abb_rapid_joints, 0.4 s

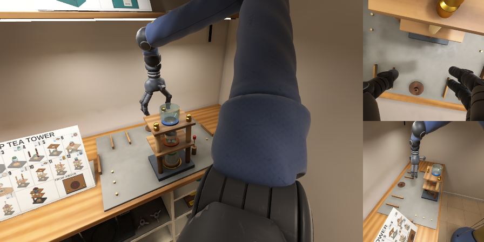R joints -11 126 -7 103 -62 30 49, 581 -723 1062, -1 1 -100, 46 89 0, 106, tips 0 -65 177, 15 63 178, -15 64 178. Torso joints 647. Base. Head -62 32. Camera 96 -88 1484, 40 -75 -53, -88 -47 0
MoveAbsJ [-10.8,126.3,-7.3,103.1,-62.5,30.4,49.3], vmax, fine, tool0;
g_MoveTo 105.8;
Set_thumb [0.0,-64.9,176.6];
Set_index [15.2,63.2,178.4];
Set_middle [-15.2,63.6,178.3];
Set_torso [646.7];
Set_base [0.0,0.0,0.0];
Set_head [-62.0,31.9];

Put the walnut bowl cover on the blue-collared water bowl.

MoveAbsJ [-23.7,124.6,-2.8,94.2,-57.2,28.9,47.2], vmax, fine, tool0;
g_MoveTo 106.7;
Set_thumb [0.0,-65.4,176.6];
Set_index [15.2,63.6,178.4];
Set_middle [-15.2,64.0,178.3];
Set_base [0.1,0.1,0.0];
Set_head [-61.9,32.0];
